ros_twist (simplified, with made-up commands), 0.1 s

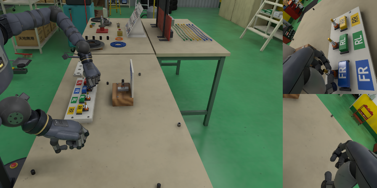R 399 -419 124, 6 1 -100, 96 26 6, 15, tips 17 26 106, 17 68 108, 7 44 74, -10 40 66, -21 39 59. L 468 93 37, 1 -4 -100, -30 95 -4, 2, tips 18 -33 106, 20 -58 108, 7 -43 65, -10 -41 58, -21 -40 53. Base. Camera 475 -926 621, 22 82 -52, 97 -24 3

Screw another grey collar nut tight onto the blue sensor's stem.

right_twist: {linear: {x: 0.000, y: 0.000, z: 0.000}, angular: {x: 0.00, y: 0.00, z: 0.00}}
right_gripper: {position: 0.014}
right_thumb: {thumb_x: 0.000, thumb_y: 0.000, thumb_z: 0.000}
right_index: {index_x: 0.000, index_y: 0.000, index_z: 0.000}
right_middle: {middle_x: 0.000, middle_y: 0.000, middle_z: 0.000}
right_ring: {ring_x: 0.000, ring_y: 0.000, ring_z: 0.000}
right_little: {little_x: 0.000, little_y: 0.000, little_z: 0.000}
left_twist: {linear: {x: -0.002, y: -0.006, z: -0.001}, angular: {x: 0.02, y: -0.01, z: -1.08}}
left_gripper: {position: 0.000}
left_thumb: {thumb_x: 0.000, thumb_y: 0.000, thumb_z: 0.000}
left_index: {index_x: 0.000, index_y: 0.000, index_z: 0.000}
left_middle: {middle_x: 0.000, middle_y: 0.000, middle_z: 0.000}
left_ring: {ring_x: 0.000, ring_y: 0.000, ring_z: 0.000}
left_little: {little_x: -0.004, little_y: -0.009, little_z: -0.009}
cmd_vel: {linear: {x: 0.000, y: 0.000}, angular: {z: 0.00}}
